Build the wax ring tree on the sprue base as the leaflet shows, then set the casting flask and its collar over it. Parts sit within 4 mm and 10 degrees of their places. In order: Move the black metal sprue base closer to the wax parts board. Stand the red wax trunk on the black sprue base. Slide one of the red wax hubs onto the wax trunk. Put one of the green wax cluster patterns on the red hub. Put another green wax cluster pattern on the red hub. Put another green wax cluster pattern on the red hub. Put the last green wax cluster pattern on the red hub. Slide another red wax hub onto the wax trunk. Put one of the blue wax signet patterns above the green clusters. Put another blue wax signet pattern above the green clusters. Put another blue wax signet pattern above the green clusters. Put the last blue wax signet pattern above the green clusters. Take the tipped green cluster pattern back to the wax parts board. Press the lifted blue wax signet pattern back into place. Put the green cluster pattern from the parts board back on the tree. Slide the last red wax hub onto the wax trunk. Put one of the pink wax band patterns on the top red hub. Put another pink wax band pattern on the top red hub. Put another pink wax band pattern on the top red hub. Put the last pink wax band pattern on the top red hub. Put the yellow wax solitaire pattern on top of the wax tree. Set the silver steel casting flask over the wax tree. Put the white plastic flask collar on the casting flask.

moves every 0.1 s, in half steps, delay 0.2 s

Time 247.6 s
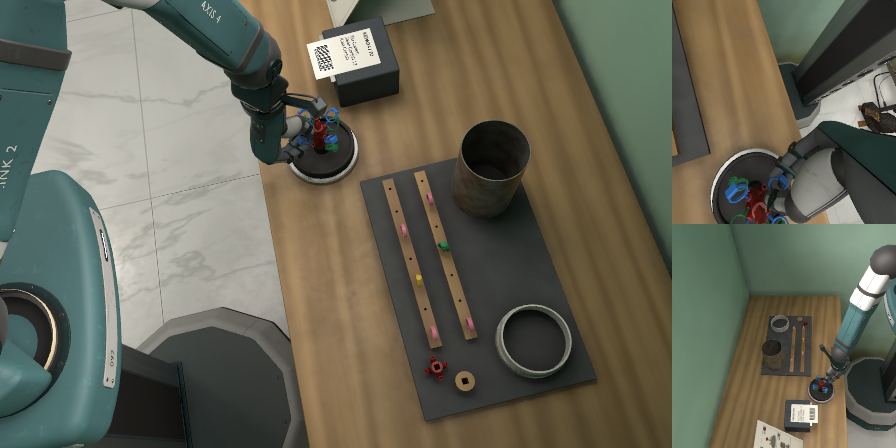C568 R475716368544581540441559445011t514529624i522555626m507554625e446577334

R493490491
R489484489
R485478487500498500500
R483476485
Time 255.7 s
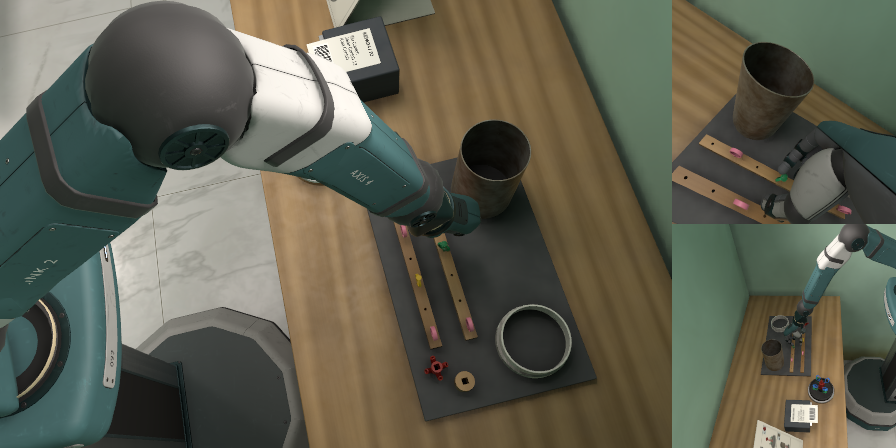C568 R525714329469594515595532501017t515524624i515569625m506543574e475579301

R511508489512536503500
R511510487512536501500
R513510487512534501500
R511510487512534501500
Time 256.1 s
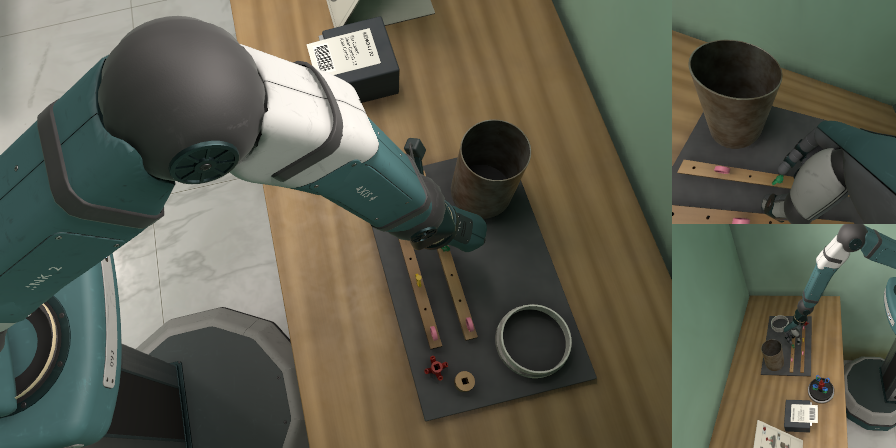C568 R528716327475591534591534476017t515524624i515569625m506543574e477580300

R511510489512534501500
R509512491512530501500
R507514490510524501500
R505514492506518500500
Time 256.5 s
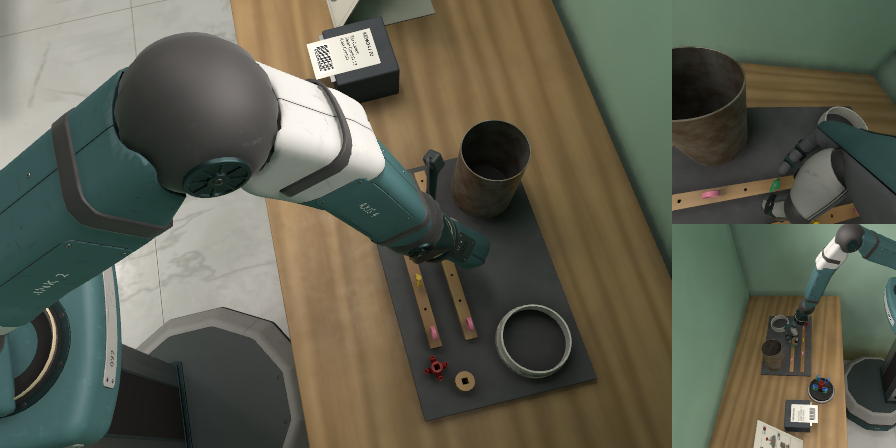C568 R530718326482587545584538460017t515524624i515569625m506543574e479582298

R502512494504512500500
R502508498
hold
hold
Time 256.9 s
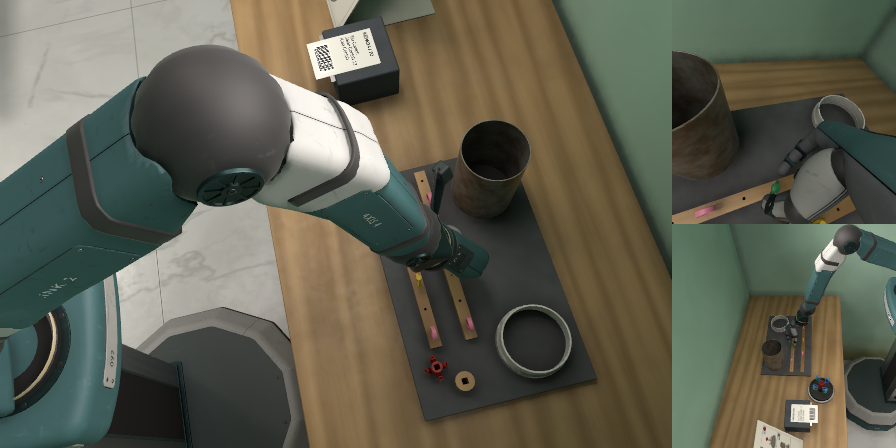C568 R531720325486585550579540454017t515524624i515569625m506543574e480584298

hold
R496506500500502500500i500499500
R494514500502504500500
R496522500
R500524500t500501500
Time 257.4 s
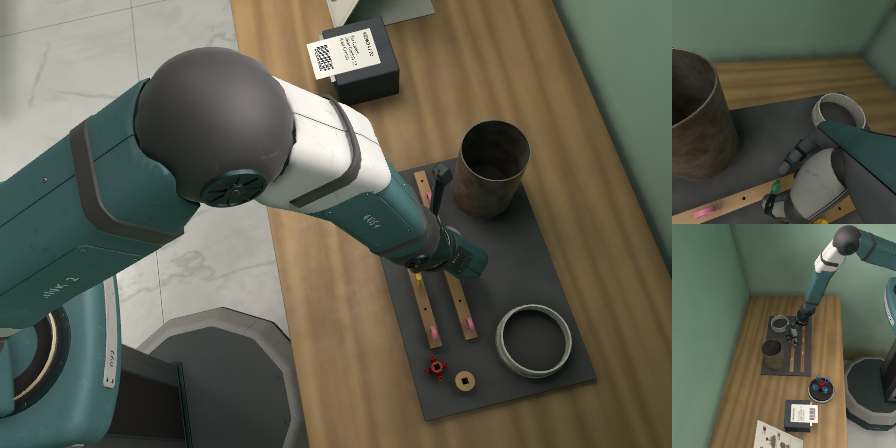C568 R530722325487585551579540453017t515524624i515569625m506543574e480585298

R500522500
R500518498
hold
hold
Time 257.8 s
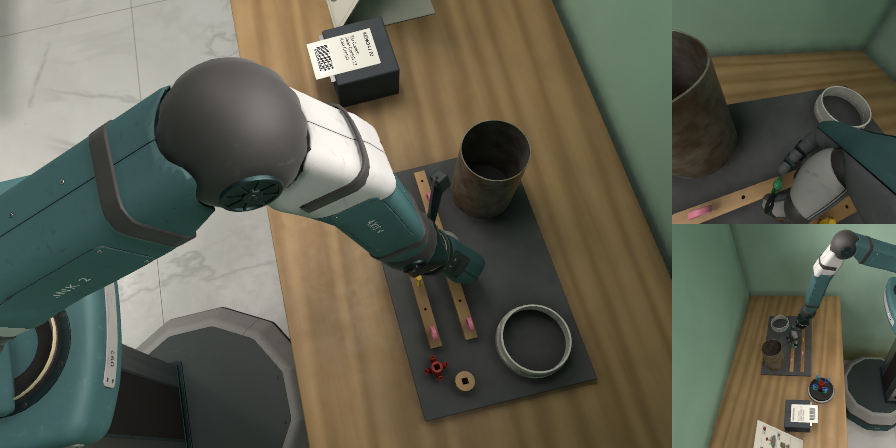C568 R530727325487585551578540453016t515525624i515569625m506543574e482589299

R500500500
hold
Rt500503500i500495500
hold
Rt500503501i500495500
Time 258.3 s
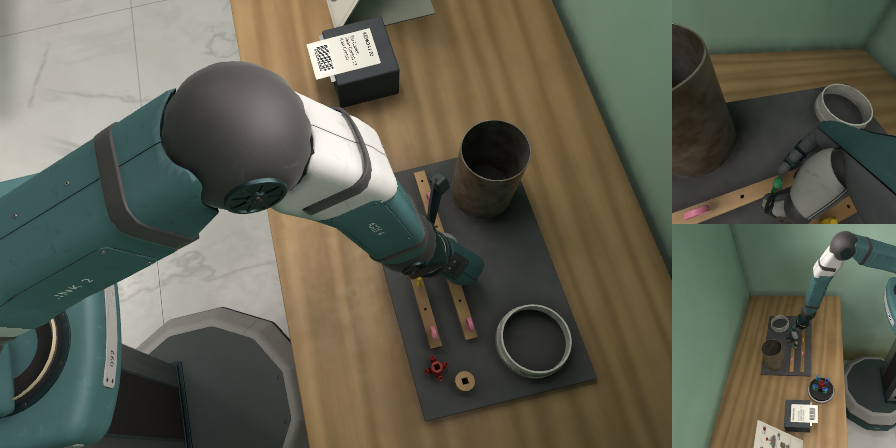C568 R530727325487585551578540453014t515526624i515567626m506543574e482590299

Rt500503501i501494500
Rt500503500i501495500
Rt500505500i501494500
Rt500504499i500497499
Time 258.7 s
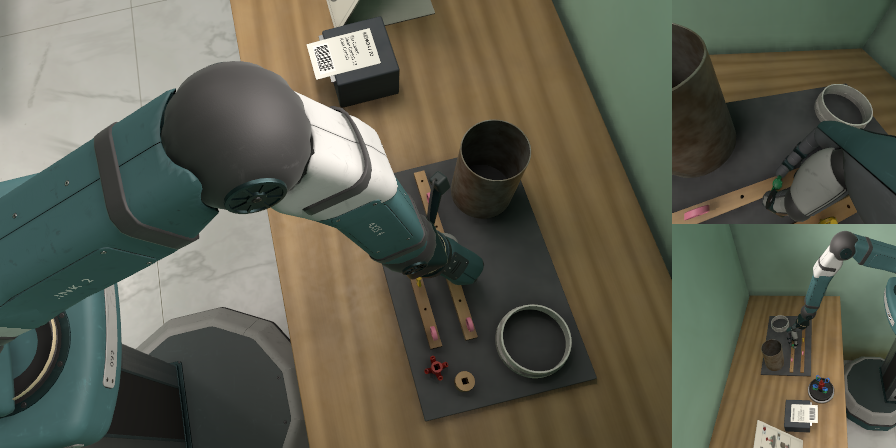C568 R530727325487585551578540453009t515528625i516562626m506543574e482590299

Rt500508498i500493498m500500497
hold
Rt500509498i501491498m500500497
Rt501509498m500500497
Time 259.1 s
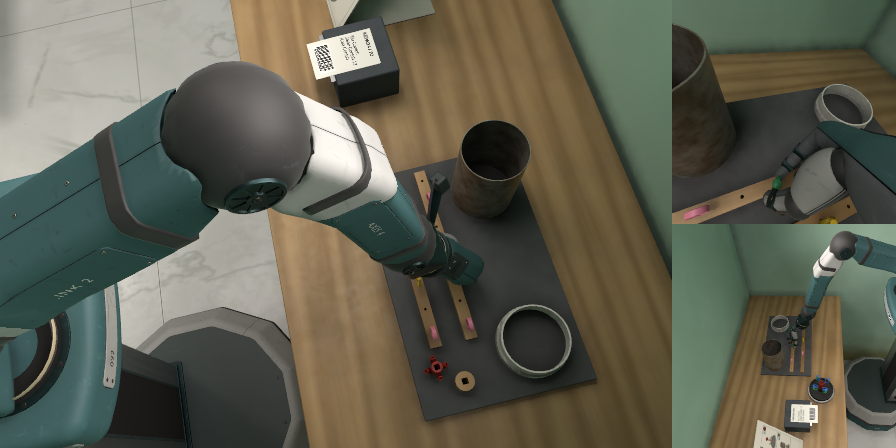C568 R530727325487585551578540453008t515530625i515562626m506543572e482590299

Rm500500497
hold
Rm500500497
hold
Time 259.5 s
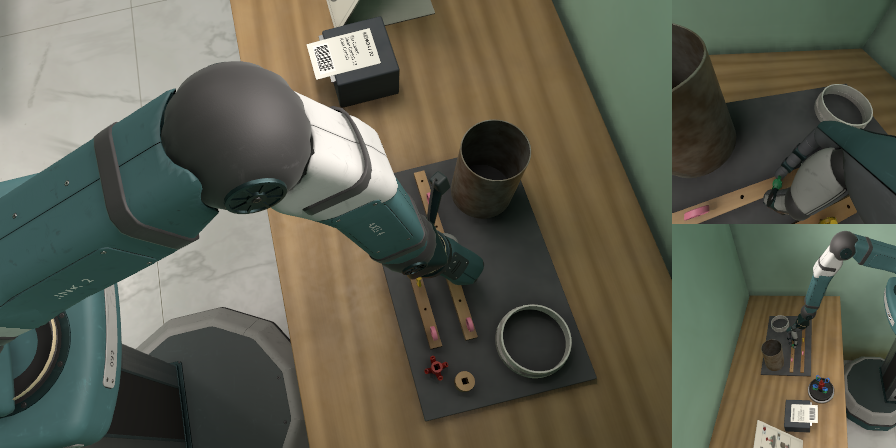C568 R530727325487585551578540453008t515530625i515561626m507544569e482590299

R500500500500498500500
R502498500496494502500m500500497
R502498502494488504500
R502500502490480505500
R504500504488476505500
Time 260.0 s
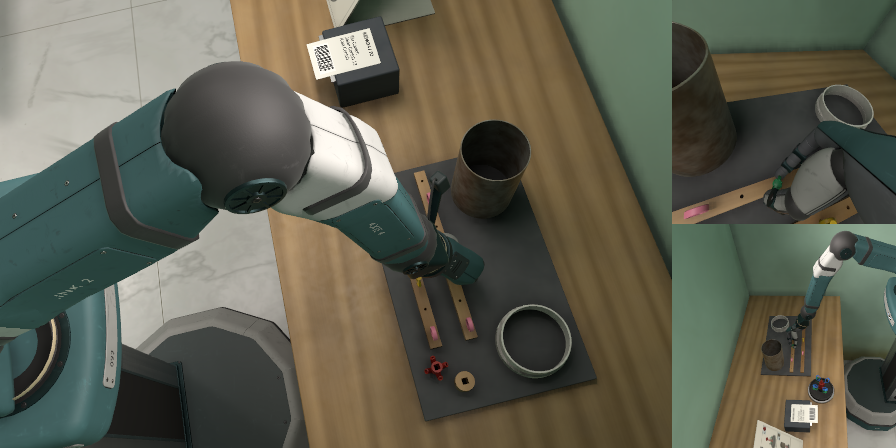C568 R531727325485586549580540455008t515530625i515561626m507544566e482590299

R504498504488472505500
R502500504488470505500
R504500504488470505500
R504500504490470505500
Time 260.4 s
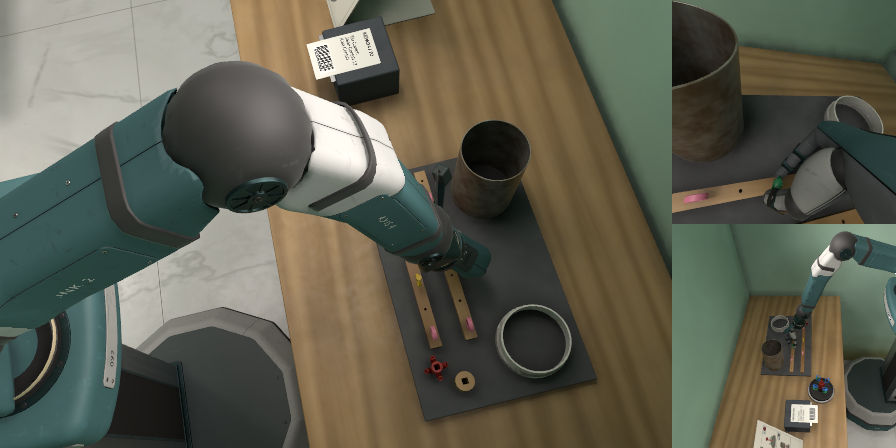C568 R531727325473589538586540467008t515530625i515561626m507544565e482590300

R502500504490470503500
R502500504490468501500
R502500504490468501500
R502498504492468501500
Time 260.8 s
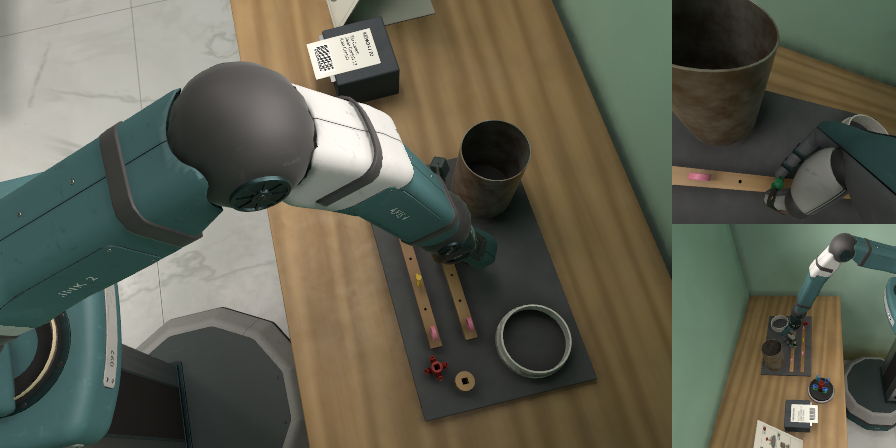C568 R531727325464590523590540484008t515530625i515561626m507544565e483591300

R502500504492468499500
R502500504492468499500
R500500504492468499500
R500500506492468499500
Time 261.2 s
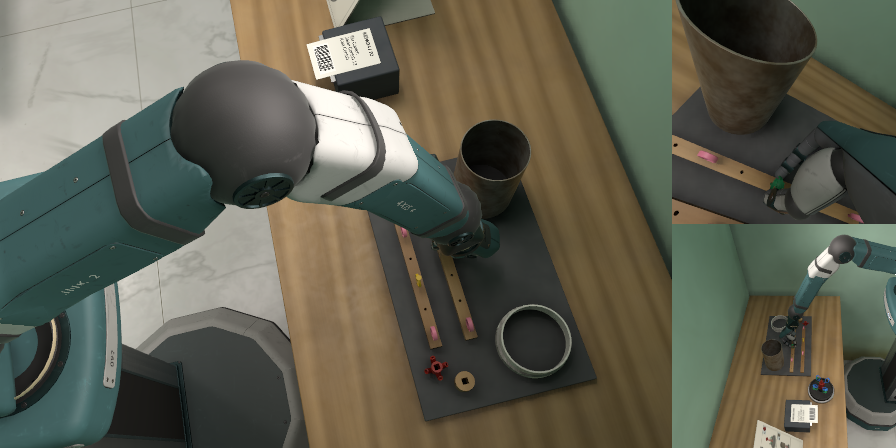C568 R532727326460591508592540504007t515530625i515561626m507544565e483592301

R500500506492468499500
R498500504494468498500
R498500504494468498500
R498500504494468498500
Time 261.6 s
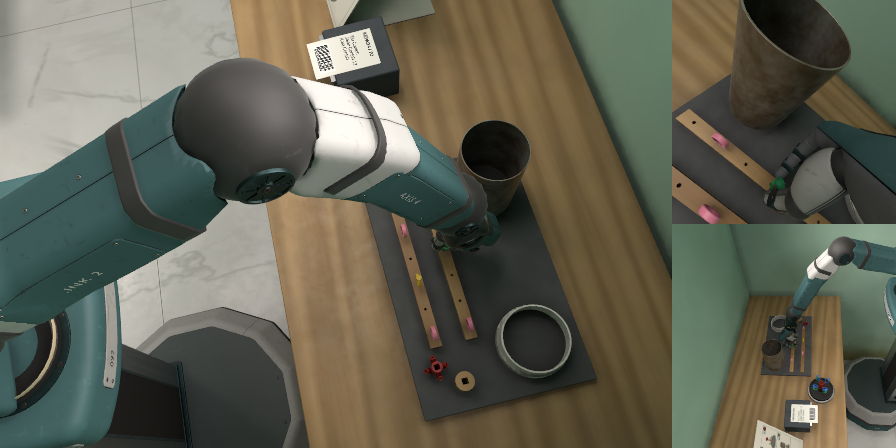C568 R531727326461592491588540526007t515530625i515561626m507544565e483593303

R498500504494468496500
R498500504494468496500
R498500504494468496500
R496500502494470494500
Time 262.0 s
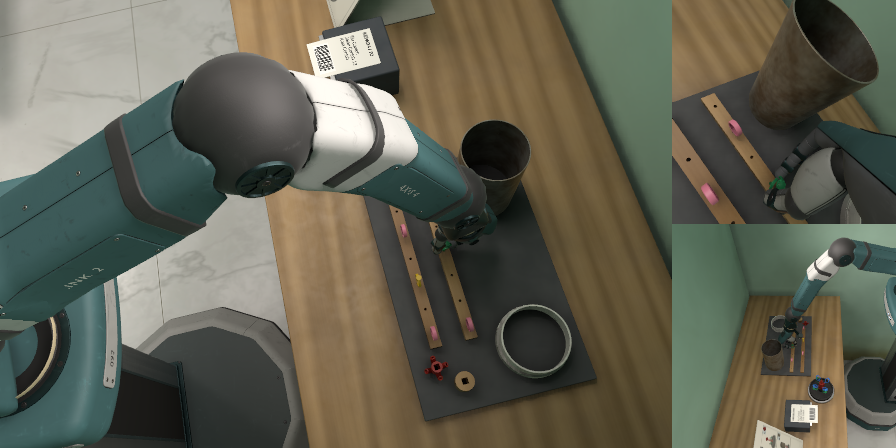C568 R531727326467592479582539543007t515530625i515561626m507544565e482593304

R496498502494470494500
R496500502495468492500
R496500504495468492500
R498500504495468492500
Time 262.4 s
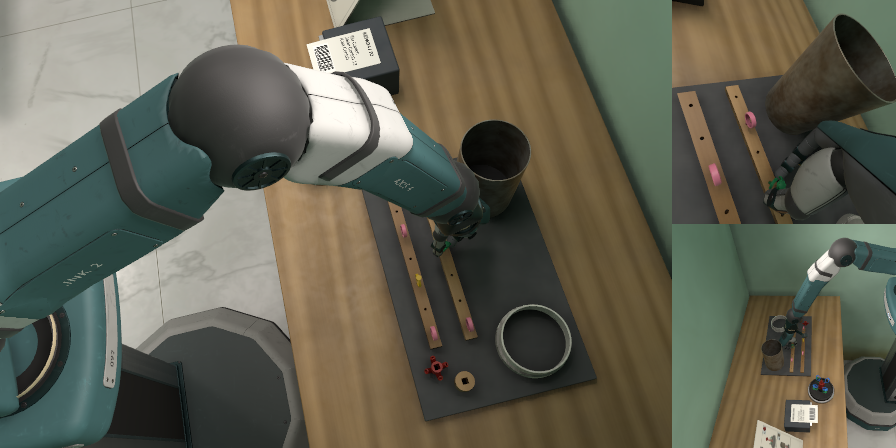C568 R531727326478592469571537559007t515530625i515561626m507544565e481592305

R496500502492470493500
R496500502492470493500
R496500502492468493500
R496500502493468491500
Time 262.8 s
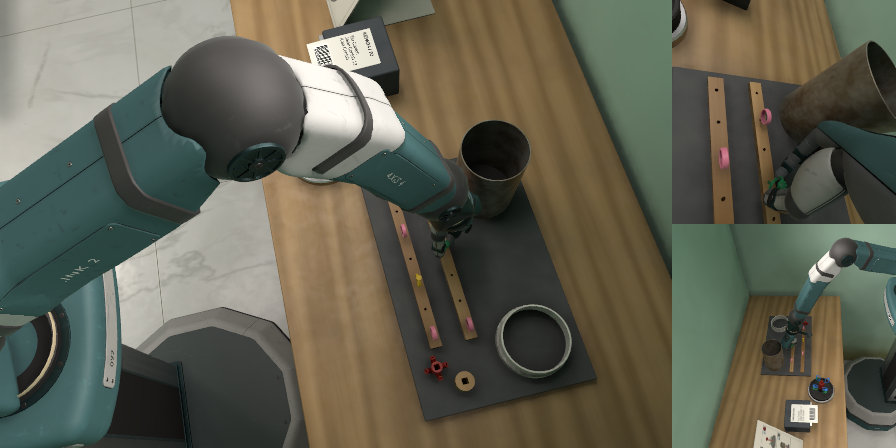C568 R531727327491591461558537573007t515530625i515561626m507544565e480591306

R496500502493470491500
R496500500493470491500
R496502500493470491500
R496502500493470489500
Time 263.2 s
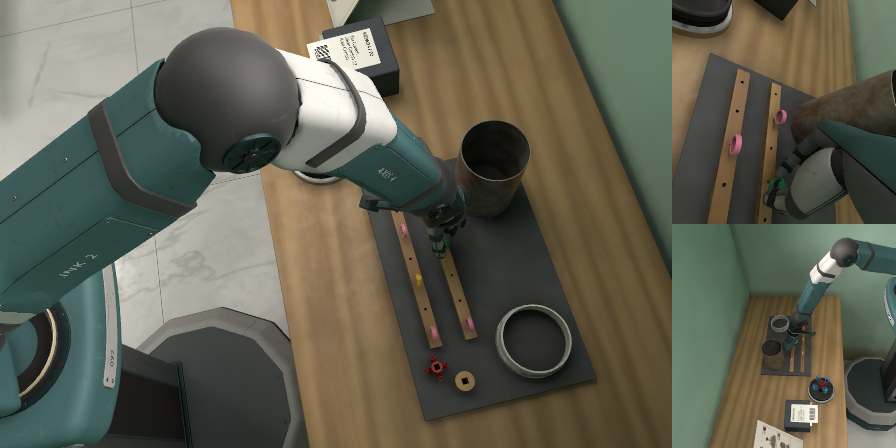C568 R531727327509589455540538584007t515530625i515561626m507544565e480591307

R494500500495470488500
R494500500495474486500
R496500500495478488500
R498502498497482490500
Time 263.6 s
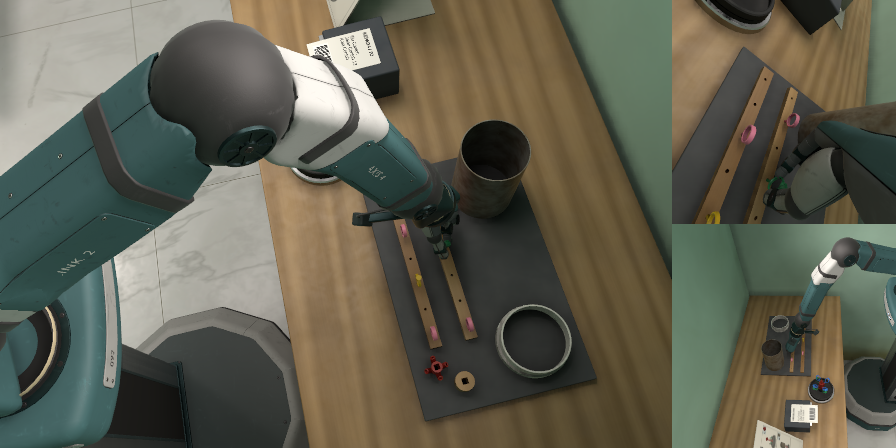C568 R530727327525586455526539588007t515530625i515561626m507544565e479590308

R498502498497486492500
R496500498499490492500
hold
R500500500500498498500
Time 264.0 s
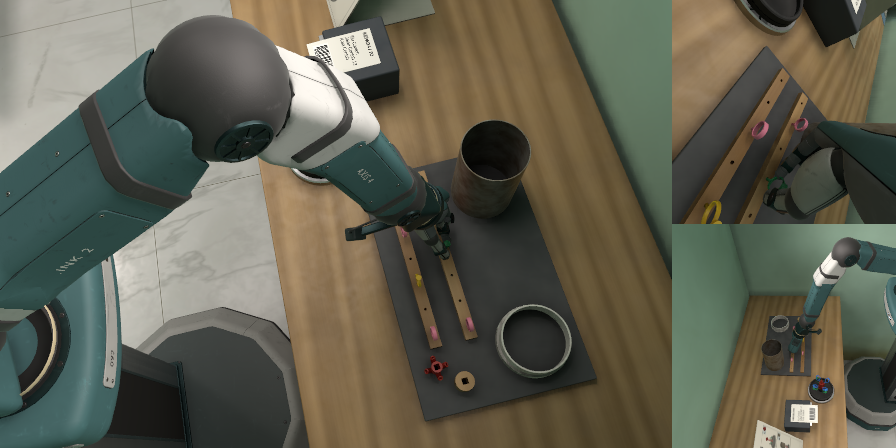C568 R530727327537582457518540590007t515530625i515561626m507544565e478589309

hold
hold
R500496498
R500494498
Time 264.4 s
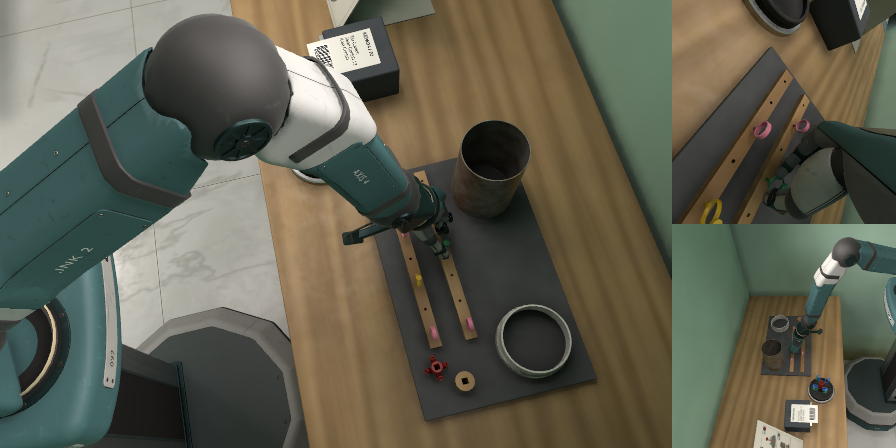C568 R530727327539581457517539590007t515530625i515561626m507544565e478589309

R500488498
R500484500t500507498i501491497m500501500
R500480500
R500480500
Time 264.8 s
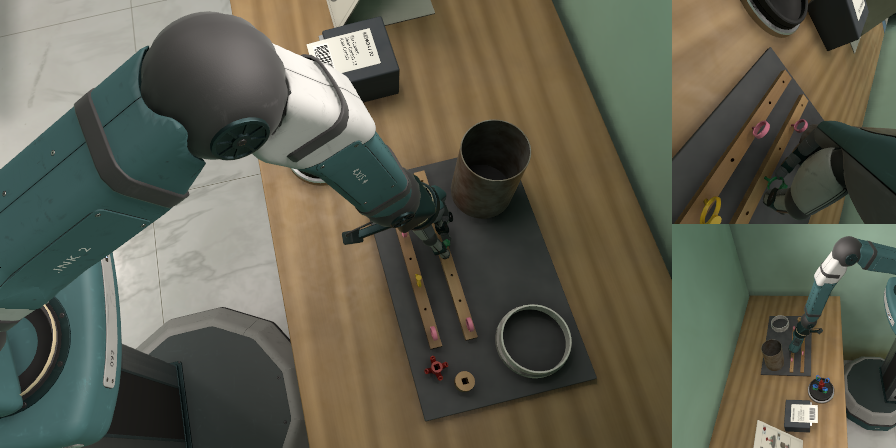C568 R530725327539581457517539590007t515530625i515561626m507544565e477587308

hold
R500498498
hold
hold
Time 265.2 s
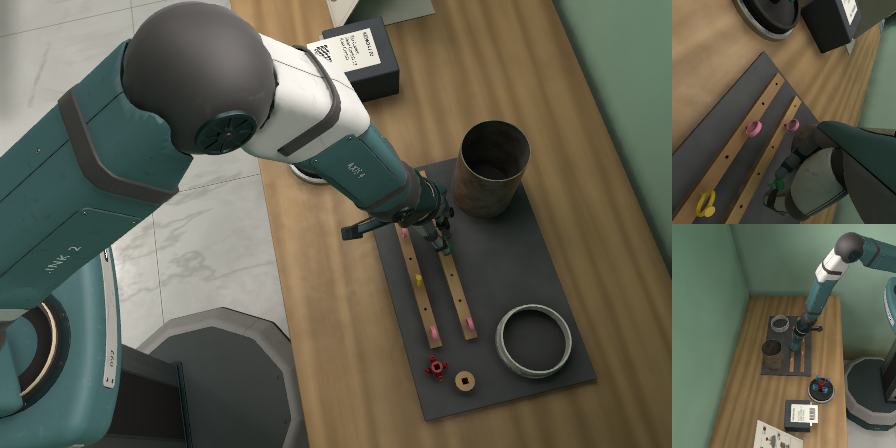C568 R530722327539581457517539590008t515529625i515560626m507545565e476585308

R494488504500498500500
R483476509500496498500
R461472517500490494500
R438474526501482490500
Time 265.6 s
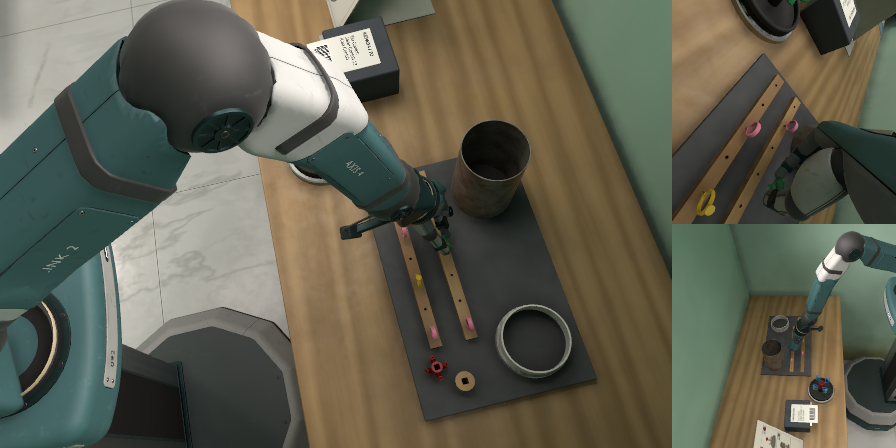C568 R527719328541581458515539591008t515529625i515560626m507545565e475583308

R421480536503476486500
R411488542503474484500
R407496543505472482500
R406502545507470482500
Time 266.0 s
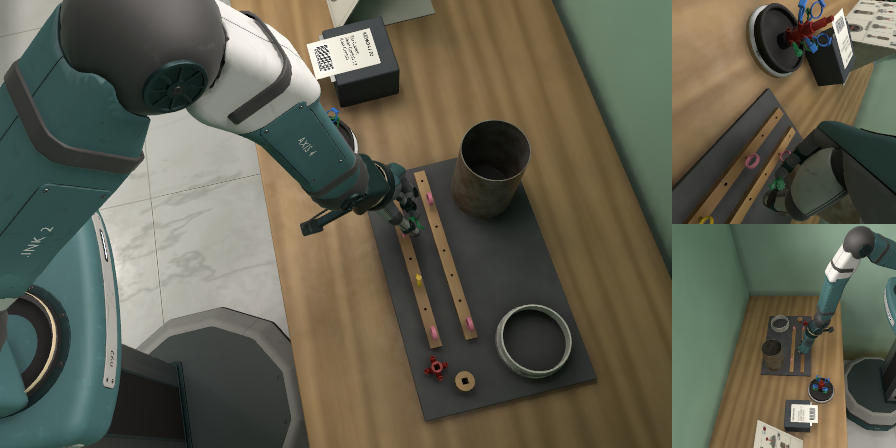C568 R511715336556577469502536593008t515529625i515560626m507545565e467577313

R406504547507470484500
R406504547507470486500
R406500547507470488500
R408498547507470490500
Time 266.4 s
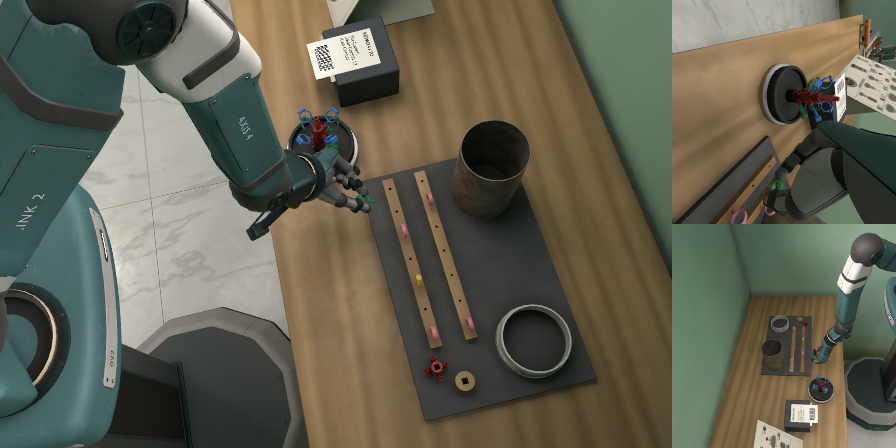C568 R493715345569571485487532594008t515529625i515560626m507545565e460578323

R410496548505470490500
R414494548505470492500
R429494545504474494500
R445498540502480496500t501508498
